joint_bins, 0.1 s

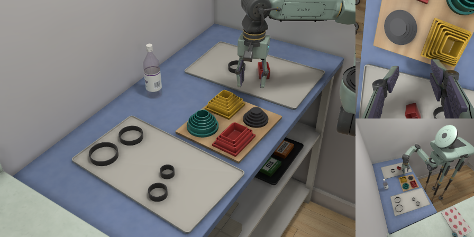R joints 79 104 -69 123 -66 99 -58, 583 -91 101, 0 1 -100, 96 28 0, 56. Torso joints 548. Base. Camera 49 944 883, 49 -61 -62, -81 -59 -6

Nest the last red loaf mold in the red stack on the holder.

135 132 123 120 127 125 103 118 127 128 128 128
